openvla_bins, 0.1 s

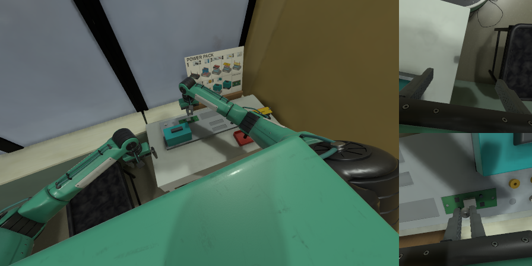R -61 -127 856, -1 55 84, -93 30 -20, 15. L -283 142 684, 0 55 83, -91 34 -23, 110. Base. Camera 1494, 0 -55 -83

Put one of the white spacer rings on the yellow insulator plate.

149 124 124 128 128 128 0 128 128 128 128 128 128 255 128 128 128
